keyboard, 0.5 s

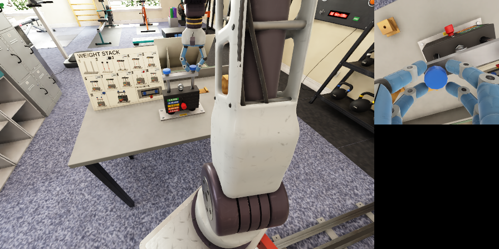R 26 274 625, 1 100 -1, -100 1 6, 25, tips 19 -21 146, 18 21 147, -18 21 147, -18 -21 146. Base. Head -41 46. Camera 1329, 0 72 69, 100 0 0

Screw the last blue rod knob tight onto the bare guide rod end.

> s1 k1 q65 x9 thumb 0 3 0 index 0 -6 0 middle 0 -6 1 ring 0 5 0
